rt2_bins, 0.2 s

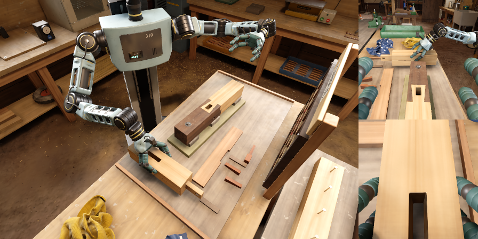R 620 -101 93, 59 34 -73, 50 -87 0, 68, tips 19 -42 131, 19 42 131, -19 42 131, -19 -42 131. L 379 387 350, 40 -91 -13, -91 -41 3, 95, tips 19 56 131, 19 -55 131, -19 -55 131, -19 55 131. Base. Camera 1024 -178 807, -62 25 -75, 38 93 0

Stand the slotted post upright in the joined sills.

0 128 128 132 128 128 128 133 128 128 128 128 128 128 128 128 128 128 128 128 128 128 128 128 128 128 37 128 128 128 128 128 128 128 128 128 128 128 128 128 128 128
